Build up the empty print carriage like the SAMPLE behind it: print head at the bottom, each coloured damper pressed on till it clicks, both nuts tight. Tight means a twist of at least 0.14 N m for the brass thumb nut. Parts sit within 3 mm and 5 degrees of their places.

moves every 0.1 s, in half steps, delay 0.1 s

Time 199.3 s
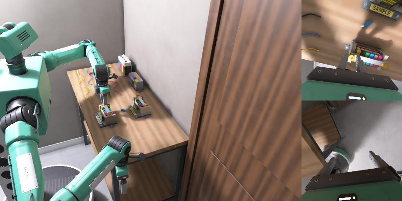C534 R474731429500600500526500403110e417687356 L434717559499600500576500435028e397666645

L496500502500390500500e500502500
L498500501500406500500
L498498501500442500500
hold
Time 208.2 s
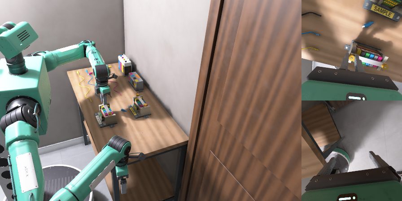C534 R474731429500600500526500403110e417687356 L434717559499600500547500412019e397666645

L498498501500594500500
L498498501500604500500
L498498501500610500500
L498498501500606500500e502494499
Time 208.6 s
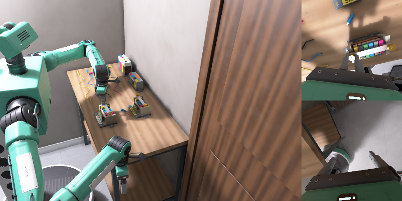C534 R474731429500600500526500403110e417687356 L434717559499600500478500403019e397666645

L498498501499582498500
L498498501499554498500
L498498501500540500500
L498498501500538500500
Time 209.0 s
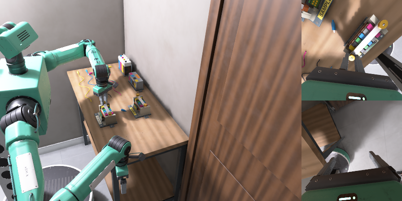C534 R474731429500600500526500403110e417687356 L434717559499600500436500423019e397665645

L498498501500536500500
L498498501500540500500
L498498501500500500500
hold
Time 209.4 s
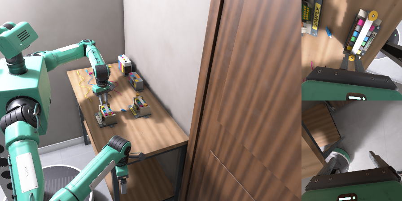C534 R474731429500600500526500403110e417687356 L434717559499600500423500436019e397665645

hold
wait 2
L498498501500502500500
L498498501500514500500
L498498501500526500500
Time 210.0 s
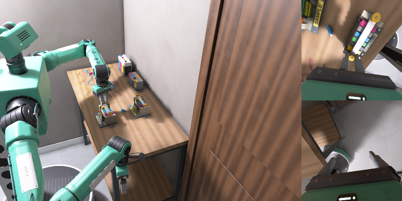C534 R474731429500600500526500403110e417687356 L434717559499600500426500433019e397666645

L498498501500520500500
L498498501500510500500
hold
hold
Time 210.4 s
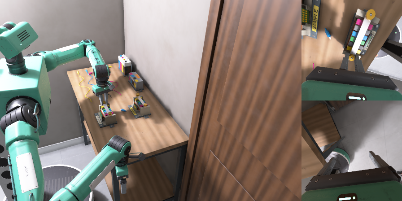C534 R474731429500600500526500403110e417687356 L434717559499600500418499442019e397666645

L498498501500534500500
L498498501500572500500
L498498501500598500500e502492499
L498498501502602499500
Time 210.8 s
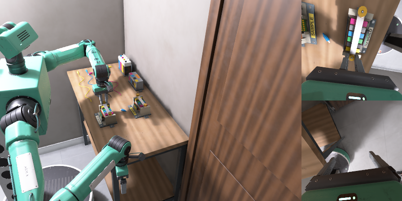C534 R474731429500600500526500403110e417687356 L434717559499600500404499472019e397665645

L498498501502580499500
L498498501500556500500
L498498501500540500500
L498498501500536500500
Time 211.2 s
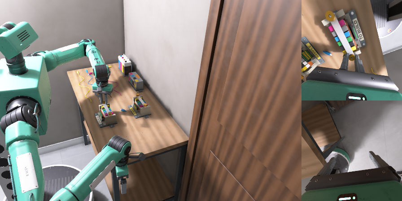C534 R474731429500600500526500403110e417687356 L434717559499600500403499523019e397665645

L498498501500536500500
L498498501502542499500
L498498501502566499500
L498498501502594499500e502494499
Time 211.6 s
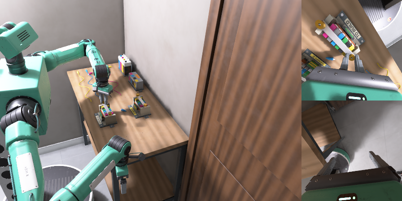C534 R474731429500600500526500403110e417687356 L434717559500600501414499550019e397665645

L498498501500486500500
hold
L498498501500462500500
hold
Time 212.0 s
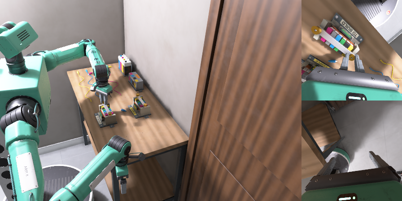C534 R474731429500600500526500403110e417687356 L434717559500600501414499552019e397665645

hold
L498498501500514500500
L498498501500528500500
L498498501500522500500
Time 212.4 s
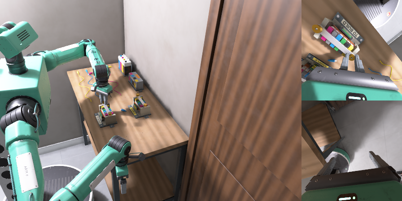C534 R474731429500600500526500403110e417687356 L434717559500600501418499557019e397665645

hold
hold
L498498501500534500500
L498498501500570500500
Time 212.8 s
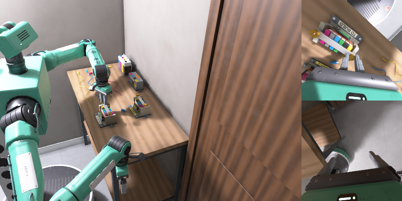C534 R474731429500600500526500403110e417687356 L434717559500600500423499564019e397665645

L498498501502592499500
L498498501502600499500
L498498501502604499500e502494499
L498498501502602499500
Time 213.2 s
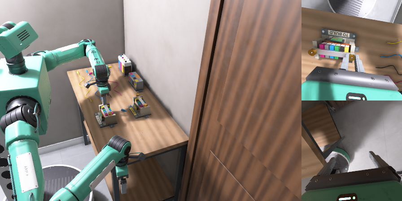C534 R474731429500600500526500403110e417687356 L434717559500600500478500598019e397664645

L498498501500478500500
hold
hold
hold
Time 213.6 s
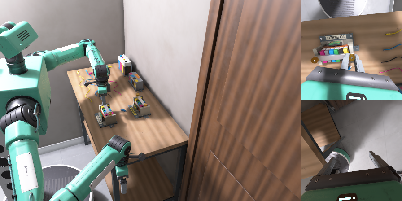C534 R474731429500600500526500403110e417687356 L434717559500600500478500598018e397665645

hold
L498498501500514500500
L498498501500526500500
L497498499500524500500
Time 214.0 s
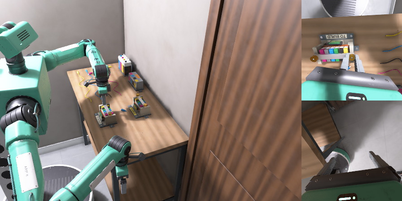C534 R474731429500600500526500403110e417687356 L434717559500600500484500599018e397665645

hold
hold
L498498501500502500516
hold
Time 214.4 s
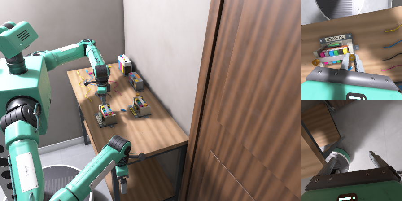C534 R474731429500600500526500403110e417687356 L434717559500600501490499600018e397665645

hold
hold
hold
hold
L497472499499500498536
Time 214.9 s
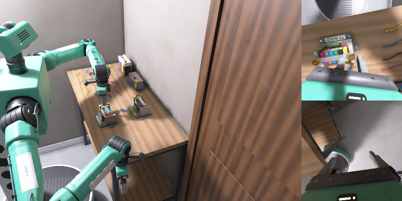C534 R474731429500600500526500403110e417687356 L434717559500600501491499600034e397665645

L495442498
L486408494
L474390489498500501500
L455390479e507434492
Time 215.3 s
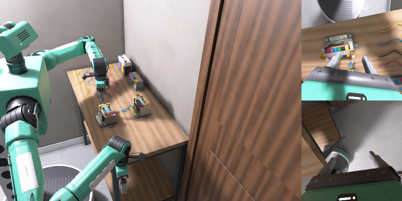C534 R474731429500600500526500403110e417687356 L432701558500600500491500600070e398657645

L441406475
L444430475
L458456481
L477478492
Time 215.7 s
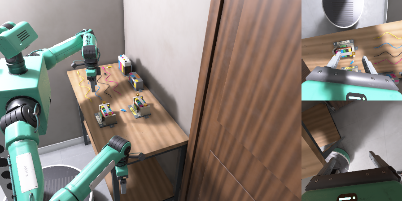C534 R474731429500600500526500403110e417687356 L422686553501600500491500600070e399647643

L490492498
hold
hold
hold
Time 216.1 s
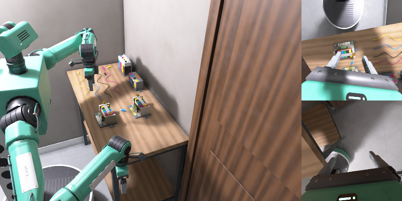C534 R474731429500600500526500403110e417687356 L421685553500600500491500600070e400646642

hold
hold
hold
hold
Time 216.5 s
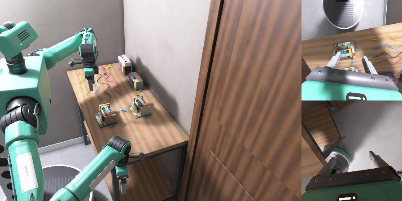C534 R474731429500600500526500403110e417687356 L421685553500600500491500600070e400646642

hold
hold
hold
hold
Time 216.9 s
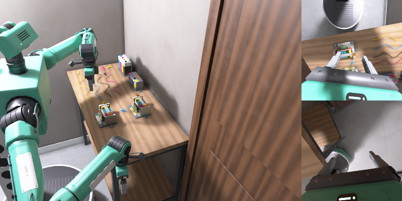C534 R474731429500600500526500403110e417687356 L421685553500600500491500600070e400646642

done
